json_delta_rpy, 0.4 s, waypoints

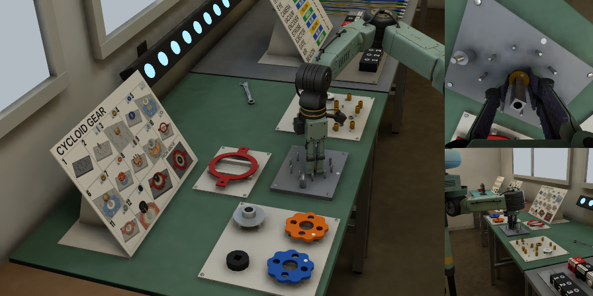R 609 3 26, 0 0 -100, -25 97 0, 31. Base. Camera 679 1383 912, 10 -85 -52, -99 -8 -6

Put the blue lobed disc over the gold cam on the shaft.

{"arm": {"position": {"x": 0.0, "y": 0.0, "z": 1.5}, "grip": 0.39}, "base": {"forward": 0.0, "left": -0.1, "turn_left": 0.0}}
